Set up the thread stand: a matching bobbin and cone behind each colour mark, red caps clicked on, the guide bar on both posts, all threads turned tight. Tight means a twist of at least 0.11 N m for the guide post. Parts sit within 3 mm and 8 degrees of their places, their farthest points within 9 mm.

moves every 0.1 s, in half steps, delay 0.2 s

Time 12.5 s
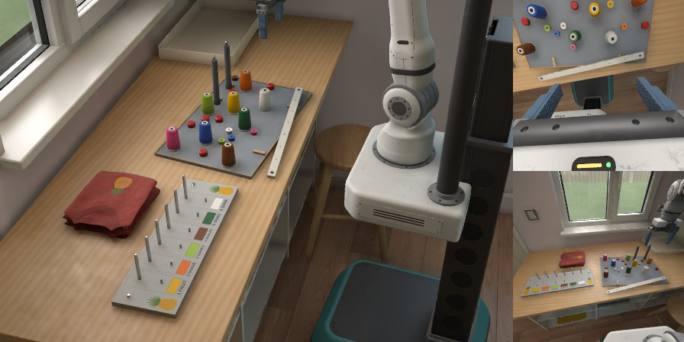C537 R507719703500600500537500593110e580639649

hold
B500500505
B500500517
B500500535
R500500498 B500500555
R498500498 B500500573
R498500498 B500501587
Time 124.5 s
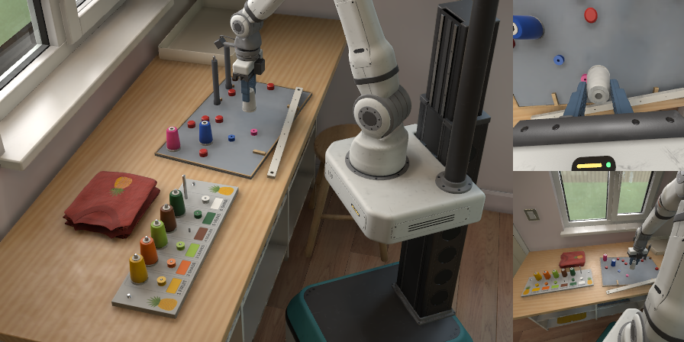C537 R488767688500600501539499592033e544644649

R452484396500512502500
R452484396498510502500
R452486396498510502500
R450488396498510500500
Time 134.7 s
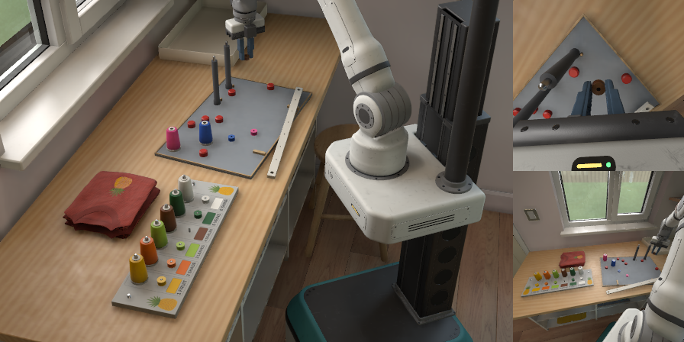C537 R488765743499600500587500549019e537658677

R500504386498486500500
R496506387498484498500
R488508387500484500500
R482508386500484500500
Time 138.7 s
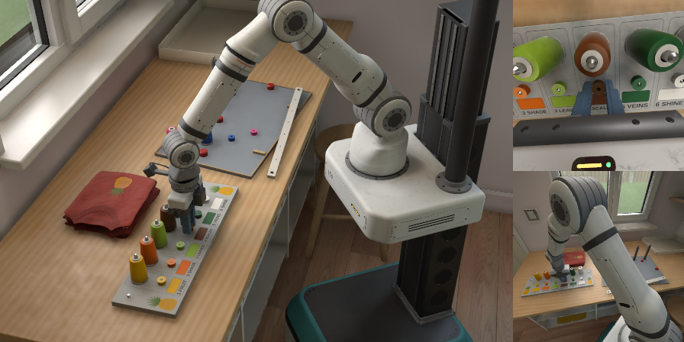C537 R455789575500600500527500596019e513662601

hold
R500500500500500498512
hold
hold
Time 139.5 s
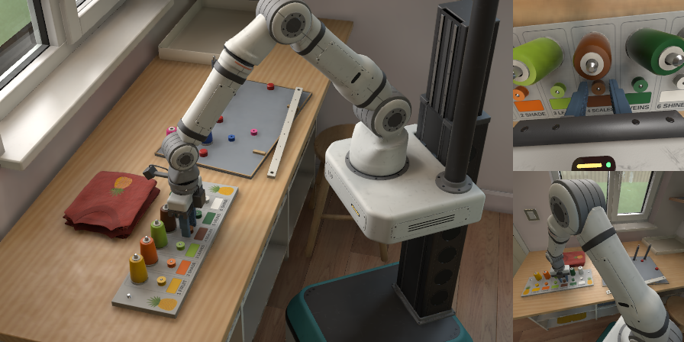C537 R455789576501600500527500596031e513663601

R520446554
R530460582500500500504
R535476601
R534486607
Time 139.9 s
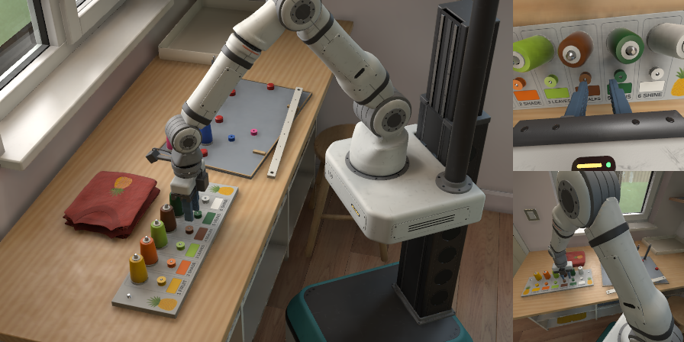C537 R459780586501600499527500596033e520655608

R528494610
R520498612502500500500
R510498613
R502500614
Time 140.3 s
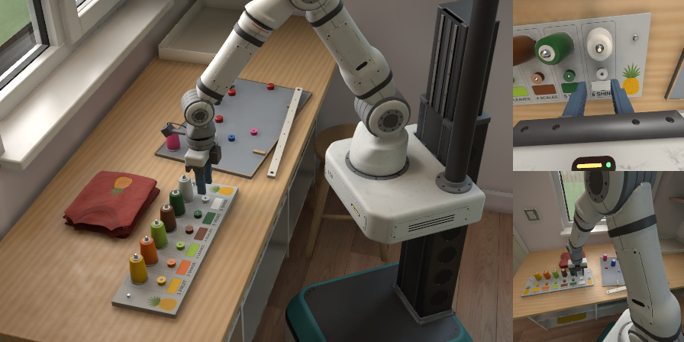C537 R465778608501600499527501596035e525650619

R492498614
R484498613
R480502611502502500500
R476508609
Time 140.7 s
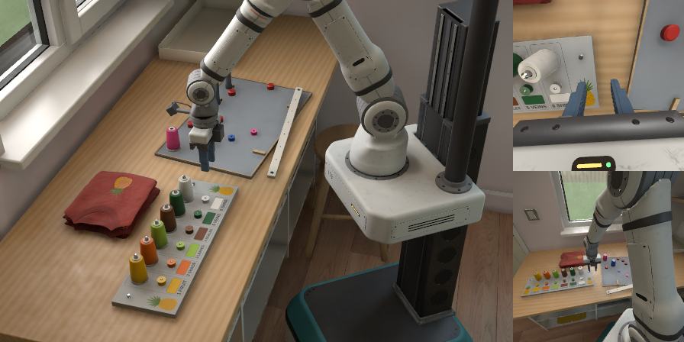C537 R464778631501600499527500596035e525650630

R479520601
R479530589
R487534567
R491530545
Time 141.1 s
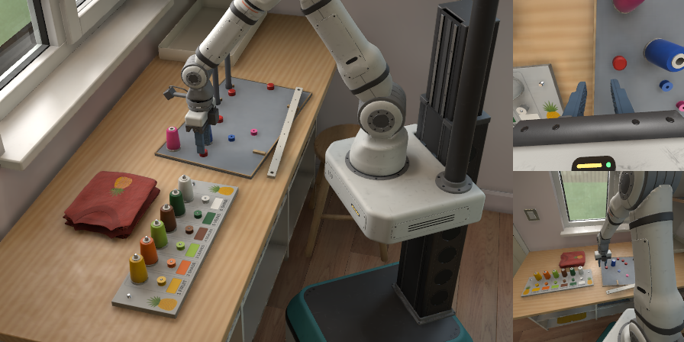C537 R459781652501600500528500596035e520654639

R494518524
hold
hold
hold
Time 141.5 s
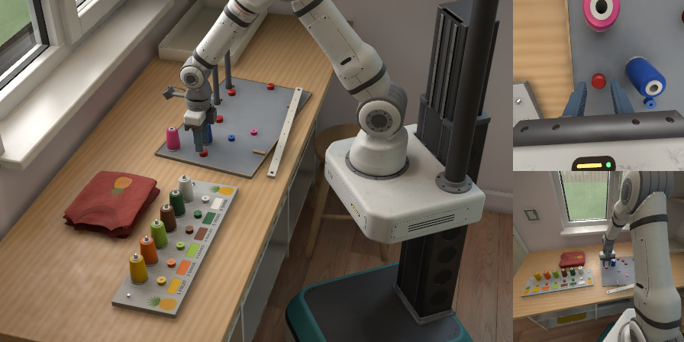C537 R458786658501600500528500596035e516657643

hold
R502516500500498502500
R504532498
R504534500
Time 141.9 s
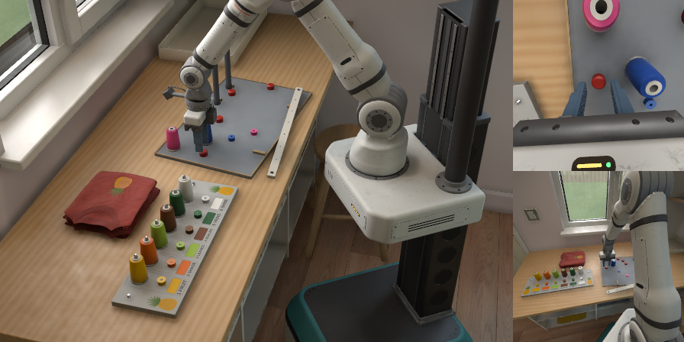C537 R458786658500600500527500596035e516657643

R500520500
R500508500
hold
hold
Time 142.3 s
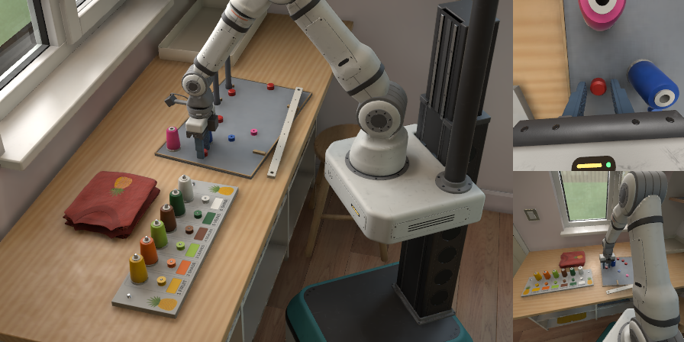C537 R458791658500600500527500596035e513659644

R500498500500500500485
hold
R500500500
hold
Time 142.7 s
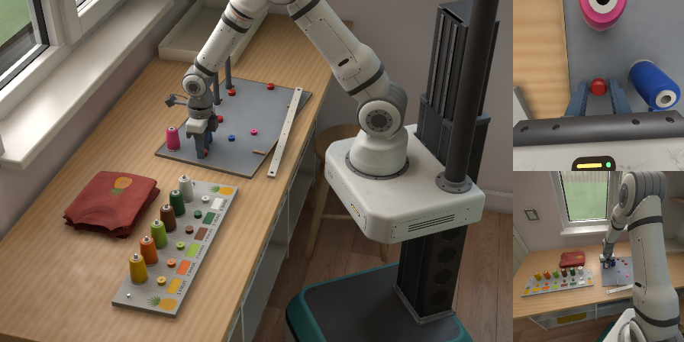C537 R458791658500600500527500596024e513659644

hold
R500502500500500500495
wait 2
R497470490
R492442475
R484430445
R474440418
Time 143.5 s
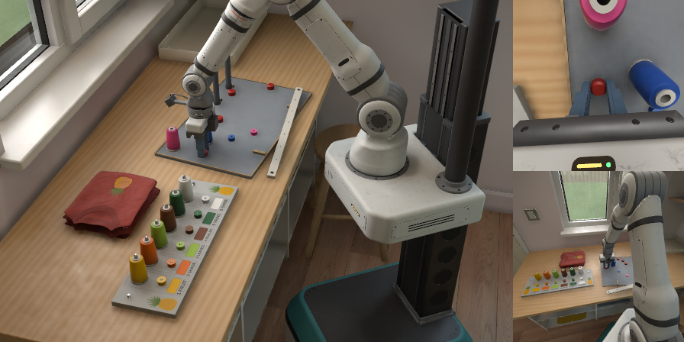C537 R458788657500600500527500596023e517656642

R465452399
R464460393
R462462393
R462462393
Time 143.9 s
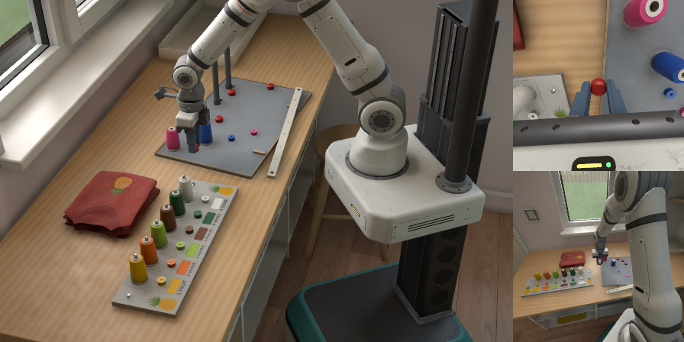C537 R452776640500600501527500596023e520653632

R464462393
R468466391
R470474387
R475484384
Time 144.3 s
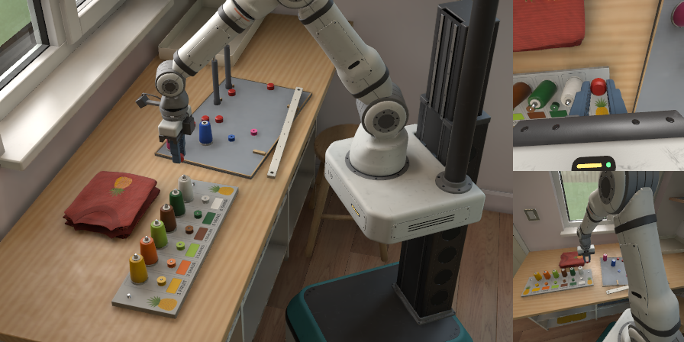C537 R445768618500600500527500596023e519654622

R477490382
R478492384
R478492384
R481492382
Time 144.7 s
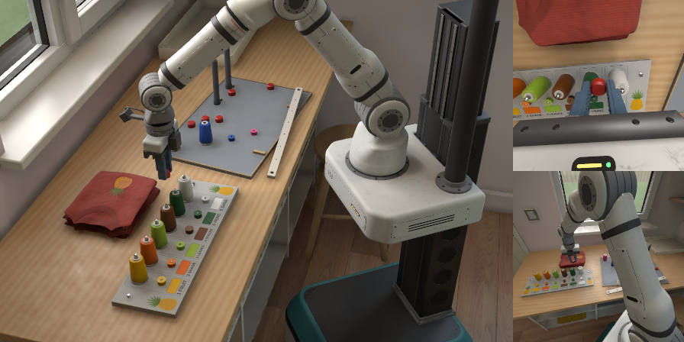C537 R439765594500600501527499596023e515658612

R481492382
R483492382
R483498382
R483502382
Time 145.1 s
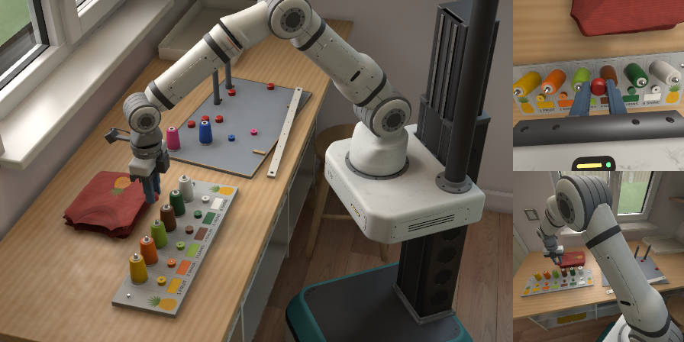C537 R435763569500600501527499596023e511664600

R484512389
R485520401
R490524423
R492522445
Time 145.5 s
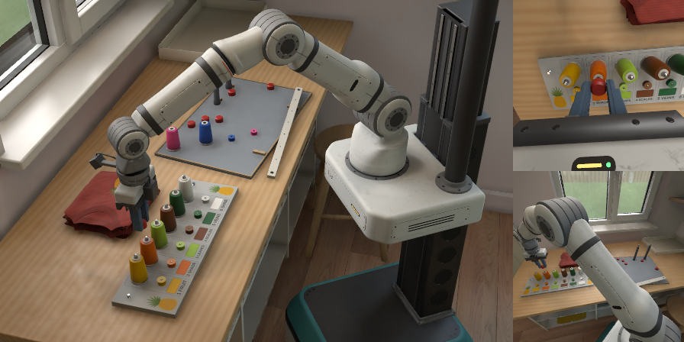C537 R432764546500600501527499596023e506675588

R496512472
hold
R500500500500502500500
hold
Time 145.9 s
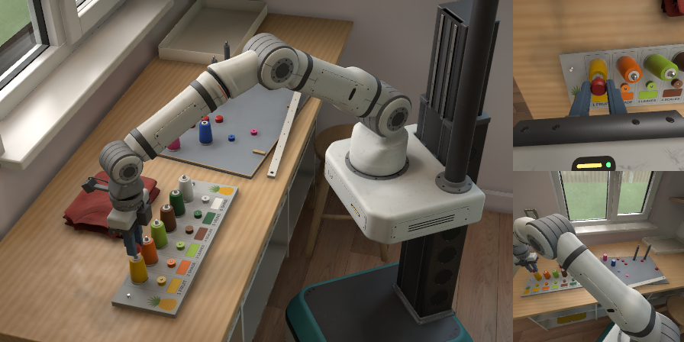C537 R430768536500600500527500596023e505680584

R500500500500500500500
R500500502
R500506502
R500516500
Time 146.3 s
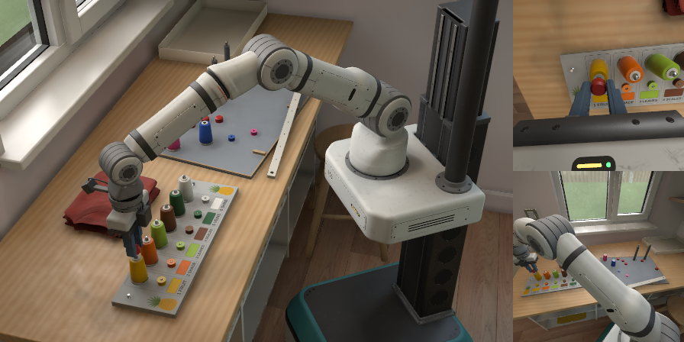C537 R430768536500600500527500596023e505680584

R500520500
R500518500
R500518502
R500516500
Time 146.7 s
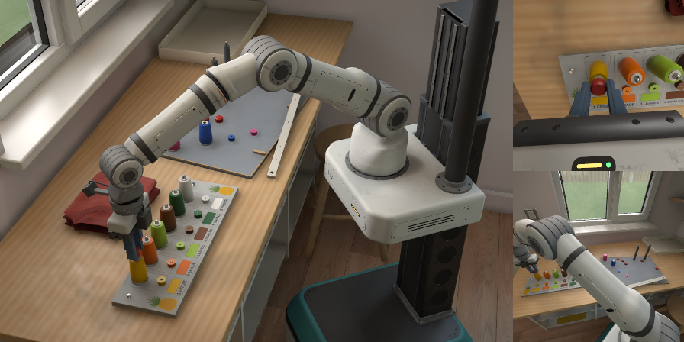C537 R430771536500600500527500596023e504681583

R500506500
R500500500500500500500
R500498500
hold
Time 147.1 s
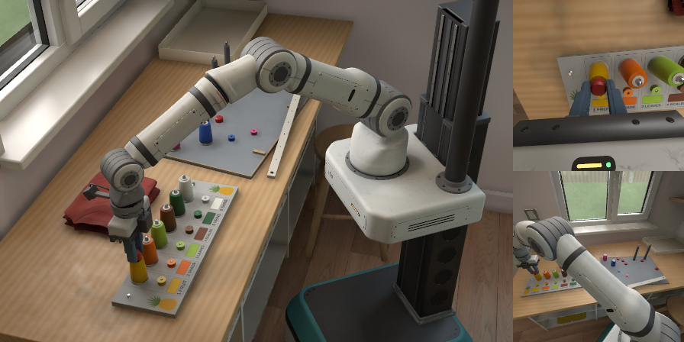C537 R430773536500600500527500596023e504682583

hold
hold
hold
R500496500
hold
hold
R500496500500500500512
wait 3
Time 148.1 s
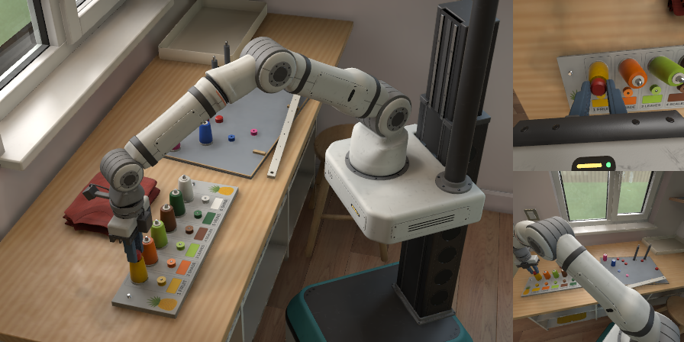C537 R430772536500600500527500596027e504682583

R502494502
R502482506
R503468518
R505462540
